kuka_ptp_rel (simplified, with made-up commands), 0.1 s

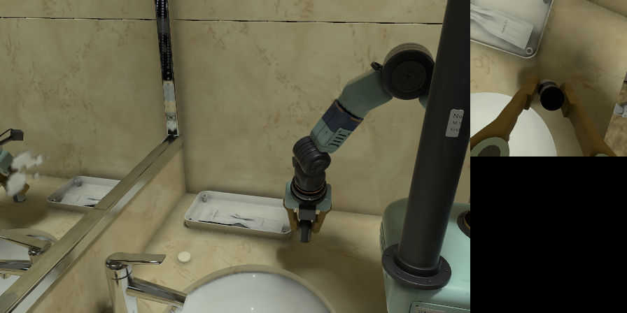R joints -84 43 105 -43 35 117, 180 308 90, 40 3 -92, 7 -100 0, 27. Torso joints 774. Camera -548 271 594, 87 23 -43, 25 -97 -2

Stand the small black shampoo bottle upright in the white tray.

PTP_REL {A1 0.08, A2 0.02, A3 -0.07, A4 0.05, A5 0.00, A6 -0.13}
GRIP(22.6)
